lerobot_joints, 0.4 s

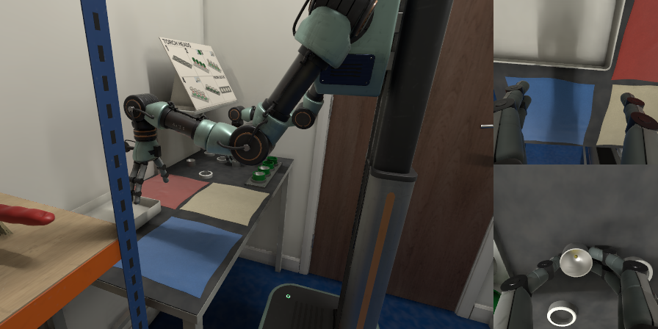R joints 14 15 77 15 -91 -1, 492 -349 779, 0 0 -100, 100 -4 0, 38, tips 0 -29 145, 12 26 147, -12 27 147. L joints 25 0 82 0 -106 90, 544 237 875, 0 0 -100, 0 -100 0, 126, tips 0 75 145, 12 -74 147, -12 -74 147. Torso joints 780. Base. Camera 58 830 1216, 29 -89 -34, -95 -32 3
{"right_j1.pos": 14.1, "right_j2.pos": 15.3, "right_j3.pos": 76.7, "right_j4.pos": 14.9, "right_j5.pos": -91.1, "right_j6.pos": -1.1, "right_grip.pos": 30, "right_thumb_x.pos": 0.0, "right_thumb_y.pos": -28.6, "right_thumb_z.pos": 145.3, "right_index_x.pos": 11.5, "right_index_y.pos": 26.2, "right_index_z.pos": 146.7, "right_middle_x.pos": -11.5, "right_middle_y.pos": 27.0, "right_middle_z.pos": 147.0, "left_j1.pos": 24.7, "left_j2.pos": 0.0, "left_j3.pos": 81.7, "left_j4.pos": -0.1, "left_j5.pos": -106.4, "left_j6.pos": 90.0, "left_grip.pos": 100, "left_thumb_x.pos": 0.0, "left_thumb_y.pos": 75.2, "left_thumb_z.pos": 145.4, "left_index_x.pos": 11.5, "left_index_y.pos": -74.1, "left_index_z.pos": 146.5, "left_middle_x.pos": -11.5, "left_middle_y.pos": -74.1, "left_middle_z.pos": 146.5, "t1.pos": 780.0, "forward.pos": 0.0, "left.pos": 0.0, "turn_left.pos": 0.0}

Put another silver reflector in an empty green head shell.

{"right_j1.pos": 11.4, "right_j2.pos": 16.9, "right_j3.pos": 83.9, "right_j4.pos": 16.7, "right_j5.pos": -95.5, "right_j6.pos": 0.6, "right_grip.pos": 18, "right_thumb_x.pos": 0.0, "right_thumb_y.pos": -22.9, "right_thumb_z.pos": 143.9, "right_index_x.pos": 11.5, "right_index_y.pos": 22.2, "right_index_z.pos": 145.7, "right_middle_x.pos": -11.5, "right_middle_y.pos": 21.5, "right_middle_z.pos": 146.0, "left_j1.pos": 24.6, "left_j2.pos": 0.0, "left_j3.pos": 81.9, "left_j4.pos": -0.1, "left_j5.pos": -106.4, "left_j6.pos": 90.0, "left_grip.pos": 100, "left_thumb_x.pos": 0.0, "left_thumb_y.pos": 75.2, "left_thumb_z.pos": 145.4, "left_index_x.pos": 11.5, "left_index_y.pos": -74.1, "left_index_z.pos": 146.5, "left_middle_x.pos": -11.5, "left_middle_y.pos": -74.1, "left_middle_z.pos": 146.5, "t1.pos": 780.0, "forward.pos": 0.0, "left.pos": 0.0, "turn_left.pos": 0.0}
